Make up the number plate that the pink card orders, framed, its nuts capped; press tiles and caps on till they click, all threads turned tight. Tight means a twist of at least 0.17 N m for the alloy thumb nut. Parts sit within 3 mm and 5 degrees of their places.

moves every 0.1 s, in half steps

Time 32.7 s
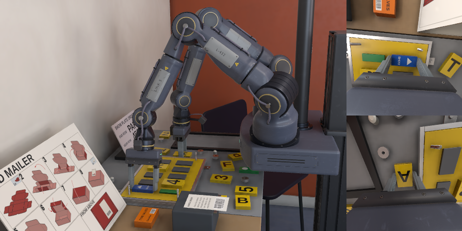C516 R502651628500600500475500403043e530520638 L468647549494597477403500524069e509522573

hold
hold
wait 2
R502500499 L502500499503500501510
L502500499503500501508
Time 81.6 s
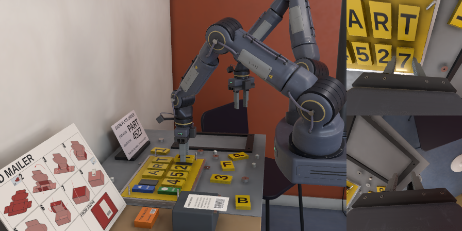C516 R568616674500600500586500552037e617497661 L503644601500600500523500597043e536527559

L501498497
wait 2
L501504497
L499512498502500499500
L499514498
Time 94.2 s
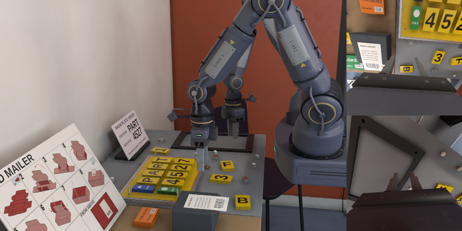C516 R555639643500600500534500406032e576506647 L516621530500600500524500597051e559498506

R490528474500576500500 L572480448
R493526481500560500500 L557484458
R496522489500540500500 L539488474
R499518492498520501500 L524492484
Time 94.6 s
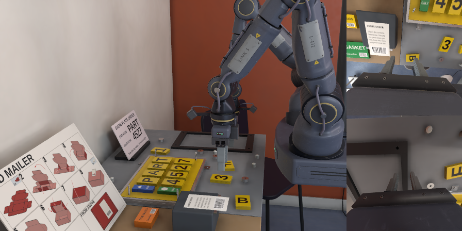C516 R553646638500600501480501402032e567510638 L530616519500600500524500597051e572494500

R501512497 L512496491
hold
hold
R492498501501500502500
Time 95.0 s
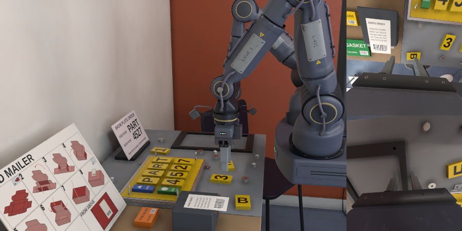C516 R552647638500600500477500403032e566511639 L531616518500600500524500597051e573494499

R479498506
R456500513
R439502515
R438504516
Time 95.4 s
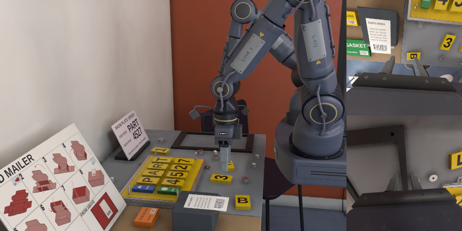C516 R543647640500600500477500403032e564513641 L531616518500600500524500597051e573494499

R444506516
R456510513
R469512508
R483512505
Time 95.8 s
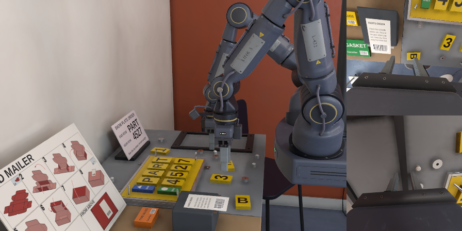C516 R533650642500600500477500403032e561518643 L531616518500600500524500597051e573494499

R492510501
R498506501
hold
hold
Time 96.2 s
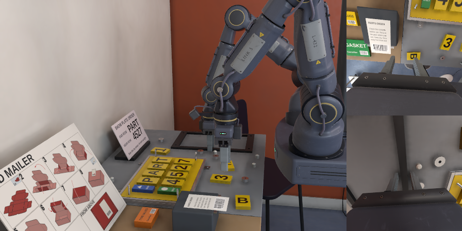C516 R532651643500600500477500403032e560519643 L531616518500600500524500597051e573494499

R502498499500500500468
hold
hold
hold
hold
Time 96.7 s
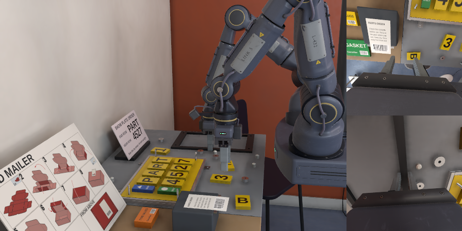C516 R532651643500600500477500403019e560519643 L531616518500600500524500597051e573494499

hold
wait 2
R502488499
R500472496500498500500
R496452480500486500500
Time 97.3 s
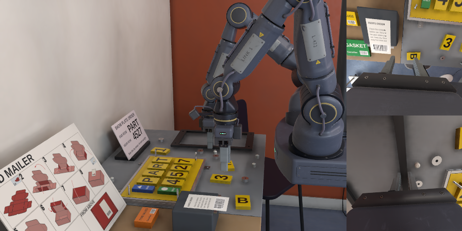C516 R532647642500600499478499402019e562517644 L531616518500600500524500597051e573494499

R490438459502474499500
R482442438502462499500
R477452421502452499500
R475464413502446499500
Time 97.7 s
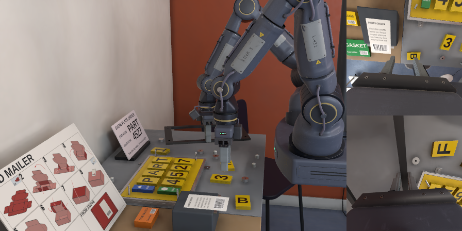C516 R527636627500600500510500401019e566510638 L531616518500600500524500597051e573494499

R473472410501444502500
R473480410501444502500
R472484408500444500500
R473488405500442500500
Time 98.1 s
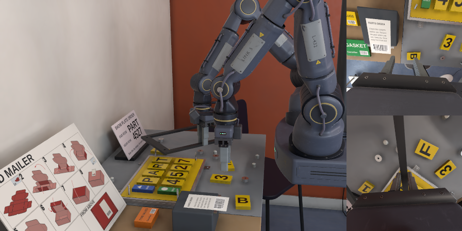C516 R521632607500600500552500414019e564511631 L531616518500600500524500597051e573494499

R473490405501442502500
R474494407501444502500
R472498406500442500500
R472504408498444501500
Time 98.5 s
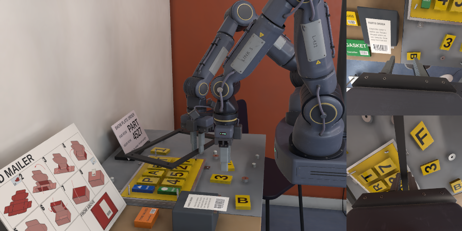C516 R515632586501600500584499445019e558516623 L531616518500600500524500597051e573494499

R473508410499444503500
R479514424499454503500
R485518439501464502500
R491520467501480502500
